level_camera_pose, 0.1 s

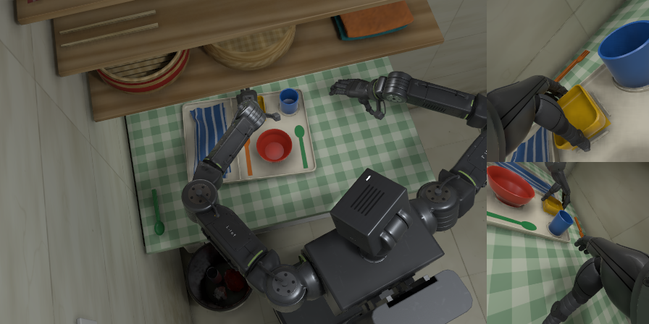R 243 1412 731, -5 100 2, -86 -6 51, 81, tips 13 -30 91, 18 108 91, 3 108 93, -11 109 90, -25 102 74. L -61 1461 754, -1 99 10, 11 10 -99, 79, tips 12 10 103, 17 -82 106, 3 -81 106, -11 -81 103, -23 -80 90. Base. Camera 2277, -6 93 36, 100 6 0
R561853433495600502414494551081t500500500i500500500m500500500r500500500l500500500 L485865438499599510511510401079t500500500i500500500m500500500r500500500l500500500 B500500500

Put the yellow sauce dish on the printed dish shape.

Rt499500500l499502497 L485867439499599510510510401065t499488503i500506502m500505500r501504500
